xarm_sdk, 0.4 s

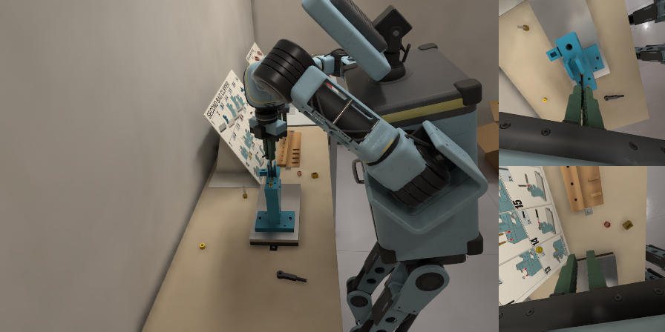R 367 -409 221, 0 0 -100, -100 0 0, 16. L 354 -72 290, 1 1 -100, -80 60 0, 5. Base. Camera 216 900 851, 18 -84 -52, -98 -14 -11
right.set_servo_cartesian([366.8, -409.2, 221.5, -179.9, -0.1, -90.2])
right.set_gripper_position(120)
left.set_servo_cartesian([354.3, -72.3, 289.6, 180.0, 0.8, -126.9])
left.set_gripper_position(35)
base.move(0.0, 0.0, 0.0)

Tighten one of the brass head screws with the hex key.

right.set_servo_cartesian([366.5, -409.1, 221.5, -179.9, -0.1, -90.2])
left.set_servo_cartesian([354.7, -72.3, 283.9, 180.0, 0.8, -119.8])
left.set_gripper_position(2)
base.move(-0.1, 0.2, 0.0)
